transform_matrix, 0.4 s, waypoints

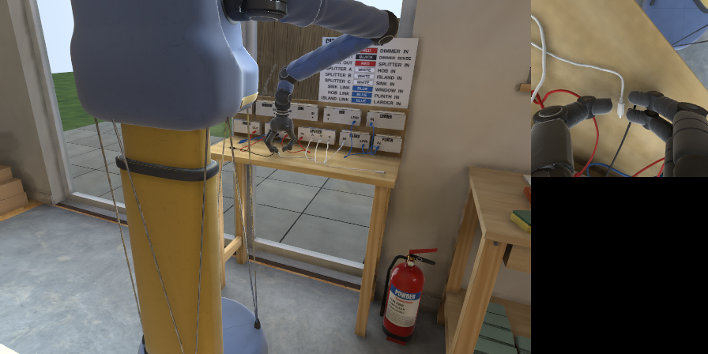R 562 -124 872, 7 5 -100, -59 81 0, 21, tips 0 -22 158, 15 21 159, -15 21 160. Camera -963 -661 1377, 86 34 -37, 38 -93 1
matrix: -0.805 -0.590 0.070 0.562 -0.587 0.808 0.054 -0.124 -0.089 0.002 -0.996 0.872; gripper: 0.021; thumb: 0.000 -0.022 0.158; index: 0.015 0.021 0.159; middle: -0.015 0.021 0.160

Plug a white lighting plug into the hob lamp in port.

matrix: -0.801 -0.594 0.071 0.563 -0.591 0.805 0.063 -0.123 -0.095 0.008 -0.995 0.870; gripper: 0.020; thumb: 0.000 -0.022 0.159; index: 0.015 0.021 0.160; middle: -0.015 0.020 0.160
